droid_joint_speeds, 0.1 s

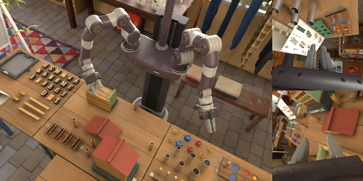R joints 33 29 50 88 -100 -61 -120, 437 -201 223, 43 75 -50, 43 -66 -62, 47. L joints 49 8 45 112 0 -36 -1, 347 523 282, 50 58 -64, -76 65 1, 14. Torso joints 833. Base. Camera 1071 366 1352, -55 -26 -80, -50 87 6

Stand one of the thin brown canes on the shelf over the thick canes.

[-0.64, 0.28, -0.16, -0.61, 0.32, 0.52, -0.22, 0.50, 0.00, -0.01, 0.00, 0.01, 0.00, 0.00, 0.00, 0.85, 0.000, 0.000, 0.000, 0.00]
